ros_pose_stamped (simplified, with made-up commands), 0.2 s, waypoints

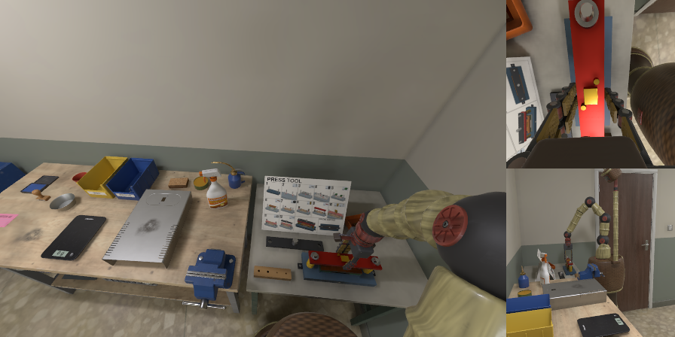R 373 -170 969, 0 0 -100, -100 4 0, 49. Base. Camera 59 193 1752, 73 3 -68, 5 -100 0
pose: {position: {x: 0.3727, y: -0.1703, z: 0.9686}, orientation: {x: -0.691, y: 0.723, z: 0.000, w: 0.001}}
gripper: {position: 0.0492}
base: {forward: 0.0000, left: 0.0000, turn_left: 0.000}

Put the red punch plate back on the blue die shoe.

pose: {position: {x: 0.3731, y: -0.1706, z: 0.9652}, orientation: {x: -0.691, y: 0.723, z: -0.001, w: 0.001}}
gripper: {position: 0.0373}
base: {forward: 0.0001, left: -0.0001, turn_left: 0.000}
